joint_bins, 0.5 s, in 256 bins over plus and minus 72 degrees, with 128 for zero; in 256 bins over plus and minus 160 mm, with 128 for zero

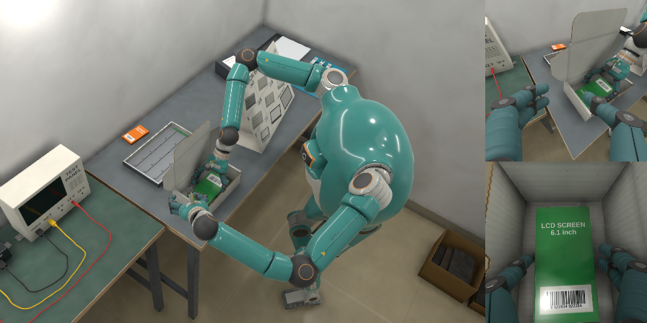R joints 105 49 -109 106 63 -35 136, 514 -46 22, 33 33 -88, 76 -65 5, 99, tips 0 -60 145, 12 57 146, -12 56 147. L joints 66 53 -29 81 108 -66 41, 604 128 208, 22 -82 -53, -97 -26 0, 51, tips 0 35 146, 12 -34 146, -12 -34 146. Torso joints 454. Base. Camera 622 959 1386, -15 -63 -76, -99 12 9

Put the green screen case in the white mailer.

133 132 129 132 135 125 124 197 128 130 129 128 128 128 128 128 128 128 128 128 128 128 128 128 105 128 128 128 128 128 128 128 128 128 128 128 128 128
